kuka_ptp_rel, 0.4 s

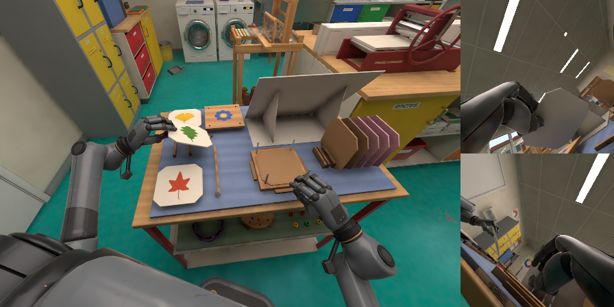R joints -25 22 -16 116 -49 38 60, 434 -81 72, 63 67 -40, 19 36 91, 16, tips 16 30 124, 25 63 125, 6 63 124, -14 63 121. L joints -10 23 35 108 128 -66 -80, 500 352 128, 73 -62 -30, -17 26 -95, 0, tips 16 -40 123, 24 -56 125, 6 -54 124, -13 -52 121. Torso joints 565. Base. Head 17 48. Camera 125 25 518, 64 20 -74, 30 -95 0

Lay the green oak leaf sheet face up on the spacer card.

R: PTP_REL {A1 4.50, A2 7.09, A3 10.10, A4 -4.39, A5 2.06, A6 12.41, A7 -4.39}
R: GRIP(16.8)
L: PTP_REL {A1 -2.17, A2 -8.66, A3 -7.46, A4 11.23, A5 -2.03, A6 5.46, A7 -4.68}
L: SET_thumb({thumb_x 1.0, thumb_y -4.5, thumb_z -3.6})
L: SET_index({index_x -0.5, index_y 3.1, index_z -1.9})
L: SET_middle({middle_x 0.0, middle_y 1.7, middle_z -1.2})
L: SET_ring({ring_x 0.0, ring_y 1.3, ring_z -0.4})
